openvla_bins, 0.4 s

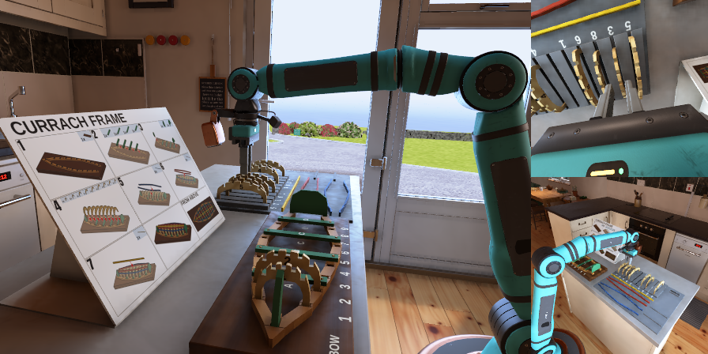R -54 -23 984, -3 97 23, -21 22 -95, 21. Camera 309, 3 -97 -23

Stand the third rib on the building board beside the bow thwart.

128 129 127 128 128 128 49
